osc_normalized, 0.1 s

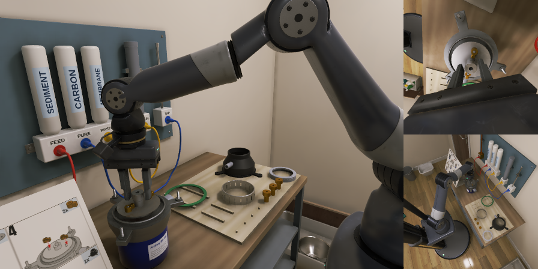R 538 293 168, 0 -1 -100, 80 60 -1, 36. Base. Camera 100 582 457, 61 -73 -29, -77 -63 -4

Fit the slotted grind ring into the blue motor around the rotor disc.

[-0.006, -0.029, 0.074, 0.021, -0.002, -0.014, 0.35, 0.000, 0.000, 0.000]
